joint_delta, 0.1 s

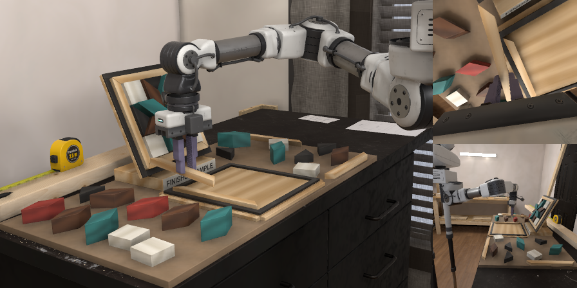R joints 35 103 -88 110 -77 87 -90, 671 167 106, 0 0 -100, -24 -97 0, 18. Torso joints 687. Base. Camera -95 1076 460, 58 -77 -25, -80 -59 -4

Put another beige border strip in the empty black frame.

R532520519528531505599492
